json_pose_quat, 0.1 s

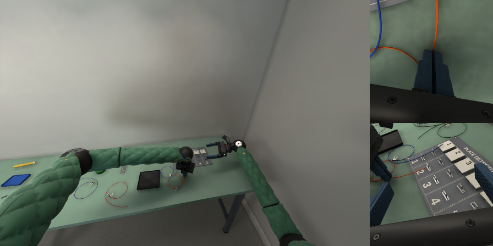R 771 -288 127, 28 90 -34, 96 -29 0, 110. L 678 -105 26, 6 0 -100, -44 -90 -3, 2. Base. Camera 154 -18 758, 84 -14 -52, -16 -99 0
{"right": {"position": [0.771, -0.288, 0.127], "rotation": [0.342, -0.658, -0.486, -0.463], "gripper": 0.110}, "left": {"position": [0.678, -0.105, 0.026], "rotation": [0.009, -0.973, 0.229, -0.029], "gripper": 0.002}, "base": [0.000, 0.000, 0.000]}

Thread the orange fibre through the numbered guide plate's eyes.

{"right": {"position": [0.771, -0.289, 0.127], "rotation": [0.341, -0.659, -0.486, -0.462]}, "left": {"rotation": [0.009, -0.973, 0.229, -0.030], "gripper": 0.004}}
